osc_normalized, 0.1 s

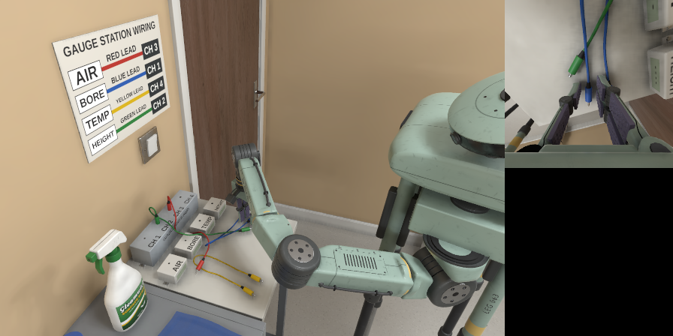R 212 -566 25, -6 2 -100, -13 -99 -1, 26. Base. Camera 932 -78 780, -70 -46 -54, -55 83 0

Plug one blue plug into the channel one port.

[0.004, 0.001, -0.009, 0.000, 0.000, 0.000, 0.56, 0.000, 0.000, 0.000]
